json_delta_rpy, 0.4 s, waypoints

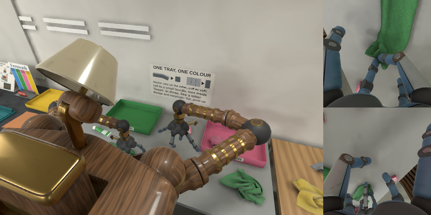R 588 -164 998, 0 0 -100, -97 26 0, 52, tips 0 -36 179, 144 0 160, 0 36 179, -144 0 159. L 467 147 860, 1 0 -100, 75 67 0, 1, tips 0 17 178, 116 0 177, 0 -3 181, -115 0 177. Base. Camera -244 -368 1908, 75 28 -60, 35 -94 -1

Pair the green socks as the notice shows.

{"right": {"position": {"x": 0.0, "y": 0.0, "z": -0.1}, "thumb": {"thumb_x": 0.0, "thumb_y": 0.1, "thumb_z": 0.4}, "index": {"index_x": 3.2, "index_y": 0.0, "index_z": -3.2}, "middle": {"middle_x": 0.1, "middle_y": 0.8, "middle_z": 0.3}, "ring": {"ring_x": -2.5, "ring_y": 0.0, "ring_z": -2.4}}, "left": {"position": {"x": 18.5, "y": 19.6, "z": 10.5}, "rotation": {"roll": -7.9, "pitch": 8.0, "yaw": 8.5}, "thumb": {"thumb_x": 0.0, "thumb_y": -14.9, "thumb_z": -8.8}, "index": {"index_x": -0.1, "index_y": 0.0, "index_z": -0.3}, "middle": {"middle_x": -0.4, "middle_y": 25.0, "middle_z": -15.6}, "ring": {"ring_x": 0.2, "ring_y": 0.0, "ring_z": -0.1}}, "base": {"forward": -0.2, "left": 0.2, "turn_left": 0.0}}
